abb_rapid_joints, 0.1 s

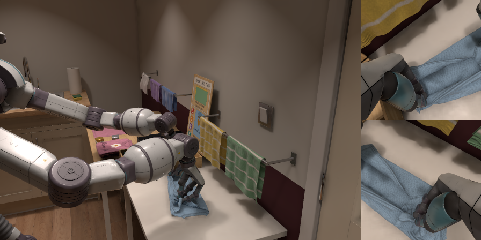R joints 87 25 -65 66 62 -82 30, 839 -111 842, -48 2 -88, 87 13 -47, 0, tips 21 50 153, 32 61 155, 6 63 154. L joints 79 26 -56 77 48 -84 45, 825 99 840, -37 -10 -93, -93 -6 37, 0, tips 19 -49 154, 28 -60 154, 5 -63 154. Torso joints 477. Base. Camera 693 -1215 1543, 12 94 -31, 99 -13 -1
T_ROB_R: MoveAbsJ [86.7,24.8,-64.9,66.1,62.3,-81.6,30.1], vmax, fine, tool0;
T_ROB_R: g_MoveTo 0.0;
T_ROB_R: Set_thumb [20.7,49.8,153.5];
T_ROB_R: Set_index [32.1,61.3,154.6];
T_ROB_R: Set_middle [6.2,63.3,153.7];
T_ROB_L: MoveAbsJ [78.6,25.7,-55.7,77.1,48.1,-84.2,44.9], vmax, fine, tool0;
T_ROB_L: g_MoveTo 0.0;
T_ROB_L: Set_thumb [19.4,-48.7,154.1];
T_ROB_L: Set_index [27.8,-59.8,153.9];
T_ROB_L: Set_middle [5.2,-63.1,153.8];
Set_torso [477.0];
Set_base [0.0,0.0,0.0];

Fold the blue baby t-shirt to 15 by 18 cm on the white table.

T_ROB_R: MoveAbsJ [86.9,24.1,-65.0,65.1,62.2,-81.5,29.9], vmax, fine, tool0;
T_ROB_R: Set_thumb [25.0,79.4,140.9];
T_ROB_R: Set_index [28.1,41.9,146.0];
T_ROB_R: Set_middle [6.1,56.4,150.2];
T_ROB_L: MoveAbsJ [78.5,25.7,-55.7,77.0,48.1,-84.1,44.9], vmax, fine, tool0;
T_ROB_L: Set_thumb [25.0,-80.9,140.8];
T_ROB_L: Set_index [28.8,-41.4,146.1];
T_ROB_L: Set_middle [6.5,-54.7,150.2];
Set_base [0.1,0.0,0.0];
